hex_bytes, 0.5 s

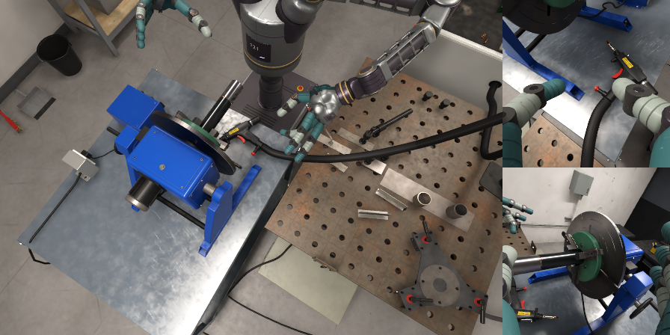R -301 854 791, 35 7 -94, -87 -36 -35, 202, tips 0 -119 232, 37 116 235, 0 116 235, -37 116 235. L 94 1104 560, -82 55 -17, -6 20 98, 68, tips 0 54 232, 37 -164 206, 0 -43 234, -37 -164 206. Camera 2332, -3 95 32, 100 4 0

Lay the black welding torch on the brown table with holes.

7FE802803800800800000800800800800800800800800800800800800699975BAC4F169AA21B648007D37FF8007F680380080B8008007F7803
